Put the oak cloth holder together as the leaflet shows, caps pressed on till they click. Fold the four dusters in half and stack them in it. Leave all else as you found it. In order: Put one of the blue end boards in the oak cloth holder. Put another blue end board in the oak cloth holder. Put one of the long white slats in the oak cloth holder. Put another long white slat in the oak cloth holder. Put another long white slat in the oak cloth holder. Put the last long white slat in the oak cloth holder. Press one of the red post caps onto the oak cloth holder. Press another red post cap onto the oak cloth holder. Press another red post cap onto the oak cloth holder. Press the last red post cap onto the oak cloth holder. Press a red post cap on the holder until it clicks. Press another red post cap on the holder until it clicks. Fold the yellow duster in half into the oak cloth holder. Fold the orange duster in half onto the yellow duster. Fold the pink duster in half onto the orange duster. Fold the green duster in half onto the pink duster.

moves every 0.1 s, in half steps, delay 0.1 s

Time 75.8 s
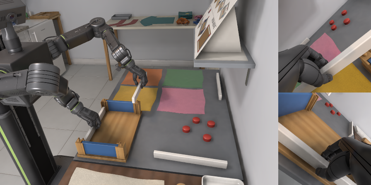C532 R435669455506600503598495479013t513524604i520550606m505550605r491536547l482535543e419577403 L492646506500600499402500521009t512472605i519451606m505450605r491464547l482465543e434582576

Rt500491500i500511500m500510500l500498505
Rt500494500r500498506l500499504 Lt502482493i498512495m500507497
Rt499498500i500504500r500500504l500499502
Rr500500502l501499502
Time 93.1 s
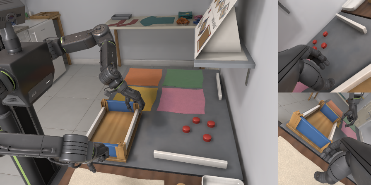C532 R455646377500600500526500597033t512516604i520562606m506562605r491534555l482532550e379591360 L487649458506600500402506518030t512482605i520439606m505440605r491467555l482467549e447582535

L549496593e491500572
L547500592500502497500e488506572
L547500592500502497500e486508568
L546502593500502497500e484508564
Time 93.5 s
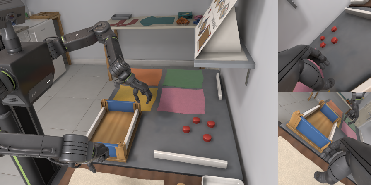C532 R455646377500600500526500597033t512516604i520562606m506562605r491534555l482532550e379591360 L496649475507600499402507520030t512482605i520439606m505440605r491467555l482467549e446582548

L544504595500502497500e481510565
L542508595498502496500e481508559
L540512597498502496500
L538516597498502496500
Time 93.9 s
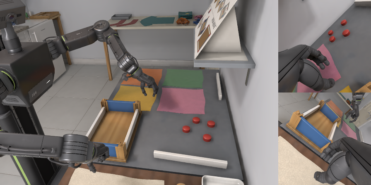C532 R455646377500600500526500597033t512516604i520562606m506562605r491534555l482532550e379591360 L505650491509600498403509522030t512482605i520439606m505440605r491467555l482467549e442583560

L533520596499502494500
L529522592499500494500
L526520583499500494500
L519516566e488512524
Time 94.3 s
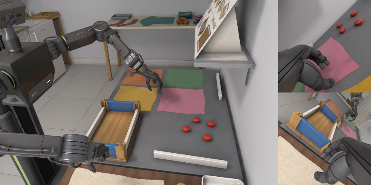C532 R455646377500600500526500597033t512516604i520562606m506562605r491534555l482532550e379591360 L512653508512599497403512523030t512482605i520439606m505440605r491467555l482467549e438587570

L512512548500500497500e489502517
L506506531e498504506
L503502515
hold
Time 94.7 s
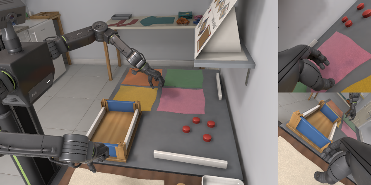C532 R455646377500600500526500597033t512516604i520562606m506562605r491534555l482532550e379591360 L515656517513599497404514523030t512482605i520439606m505440605r491467555l482467549e436588574

hold
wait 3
L498500499
hold
hold
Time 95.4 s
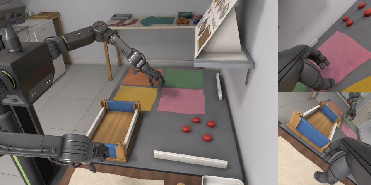C532 R455646377500600500526500597033t512516604i520562606m506562605r491534555l482532550e379591360 L516656518513599497404514523030t512482605i520439606m505440605r491467555l482467549e436588575

L497498500
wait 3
B504502500
B512506500
B520511500
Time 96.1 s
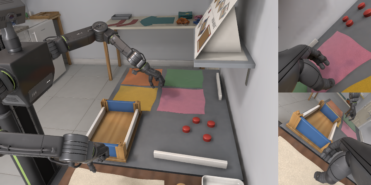C532 R455646377500600500526500597033t512516604i520562606m506562605r491534555l482532550e380591360 L516655518514599497404514523030t512482605i520439606m505440605r491467555l482467549e437588575

B528515500
B535519500
B541522500
B546524500
